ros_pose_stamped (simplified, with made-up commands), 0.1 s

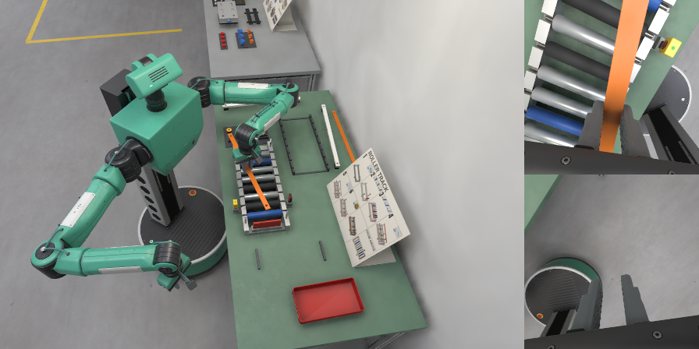R 489 -479 192, 0 0 -100, -2 -100 0, 22. L 432 67 191, 1 0 -100, -61 -79 -1, 19. Base. Camera 908 -717 1350, -28 54 -80, 87 49 3
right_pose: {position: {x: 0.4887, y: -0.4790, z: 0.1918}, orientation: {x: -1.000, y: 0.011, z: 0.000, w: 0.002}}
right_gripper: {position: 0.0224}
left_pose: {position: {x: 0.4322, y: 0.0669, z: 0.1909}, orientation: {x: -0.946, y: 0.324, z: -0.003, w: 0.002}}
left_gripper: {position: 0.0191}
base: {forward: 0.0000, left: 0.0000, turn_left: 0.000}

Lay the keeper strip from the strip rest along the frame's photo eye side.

right_pose: {position: {x: 0.4890, y: -0.4790, z: 0.1916}, orientation: {x: -1.000, y: 0.011, z: 0.001, w: 0.002}}
left_pose: {position: {x: 0.4122, y: 0.0761, z: 0.1702}, orientation: {x: -0.916, y: 0.401, z: 0.001, w: 0.001}}
left_gripper: {position: 0.0001}
